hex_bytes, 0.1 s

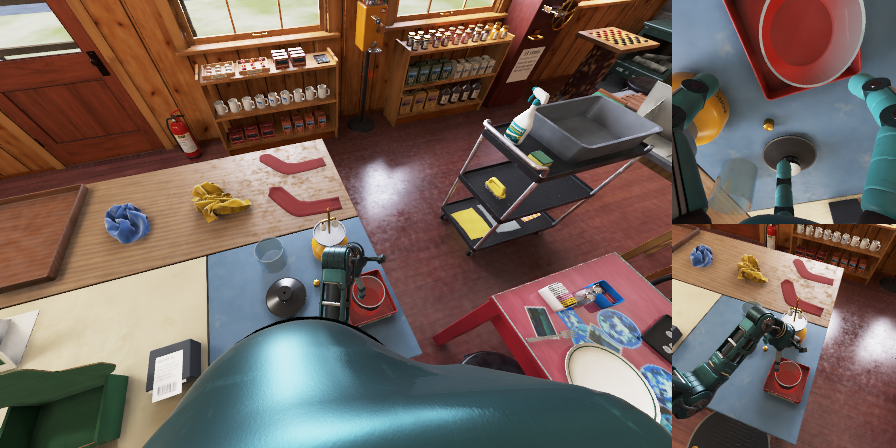R 40 750 326, 0 100 0, -50 0 -87, 133, tips 0 -75 153, 65 37 152, -65 37 153. Camera 1710, 0 81 58, 100 0 0

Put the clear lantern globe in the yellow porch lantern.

6CE8068057FD7FE74819A800800800800800800800800800
